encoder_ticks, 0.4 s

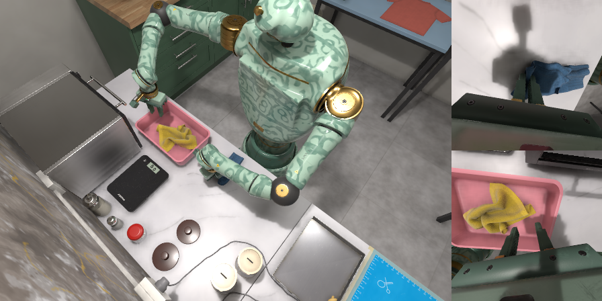R joints 102 71 -106 115 111 -92 48, 433 -354 136, 2 -1 -100, 42 -91 2, 35. L joints 73 13 -92 90 105 -103 15, 400 11 17, -17 1 -99, -98 9 17, 7. Torso joints 284. Base. Camera 682 367 1026, -33 -36 -87, -74 68 0
3210,2857,841,3360,3306,1005,2590,35,2875,2195,1005,3073,3243,876,2223,7,284,0,0,2048

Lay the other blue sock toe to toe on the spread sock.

3212,2857,841,3360,3306,1004,2590,35,2907,2218,993,3198,3240,853,2370,4,284,0,0,2048
